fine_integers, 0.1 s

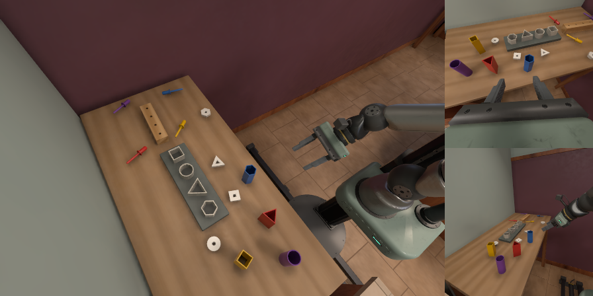R 309 -244 191, 71 -19 -68, -20 -98 6, 60. Base. Camera 731 -121 788, -32 -40 -86, -84 53 6
30878,-24377,19121,27501,-2496,11943,6023,0,0,0

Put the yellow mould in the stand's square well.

35570,-22261,17805,27975,-1198,12530,6023,0,-1,0
